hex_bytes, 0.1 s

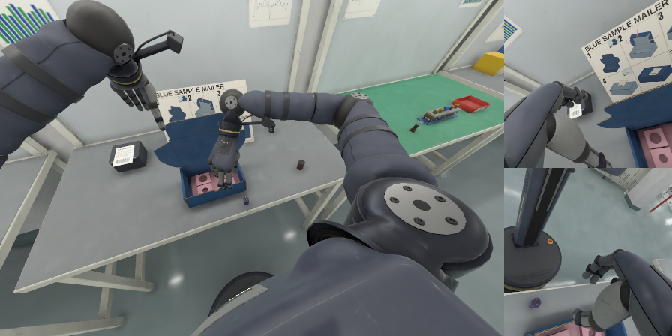R -66 439 313, 0 100 0, -28 0 -96, 48, tips 14 15 125, 23 78 126, 6 78 126, -10 40 66, -21 39 59. L -261 264 396, 0 100 0, 56 0 -83, 96, tips 15 12 123, 21 -106 124, 4 -106 125, -13 -107 122, -28 -104 102. Base. Camera 1421, 0 78 63, 100 0 0

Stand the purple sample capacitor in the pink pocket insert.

8008008008008008008058008008008008008008008008008008008008008008007F88038028008008000008008008008008008008008008008008008008008008007F680079A
